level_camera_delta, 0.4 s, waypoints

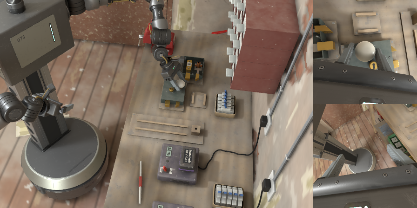R -391 1148 928, 23 66 72, 91 10 -39, 110. L 139 1357 1214, 52 81 -26, -45 0 -89, 54. Base. Camera 1431, 1 78 62, 100 -1 0

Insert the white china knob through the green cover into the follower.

R501499500 L500495500500501500509 B500500499
